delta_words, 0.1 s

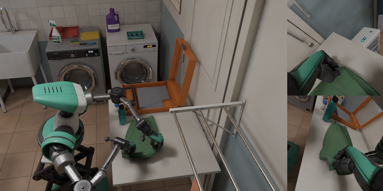R -129 1323 1090, -3 100 -6, 36 7 93, 0, tips 14 49 123, 19 63 125, 3 62 126, -13 55 122, -28 57 109. L 70 1322 1125, -1 100 -1, -99 -1 10, 2, tips 15 -32 124, 22 -49 125, 3 -49 126, -13 -47 122, -28 -49 109. Base. Camera 1418, -1 62 79, 100 1 0

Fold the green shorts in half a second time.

R left 4 up 11 away 19 tipnear 1t507541472i501474489m501484493r500500500l500500500 L left 3 up 11 away 19 cw 1 tipright 1 close 2t506454474i496527485m502514491r500500500l500499500 B500500500
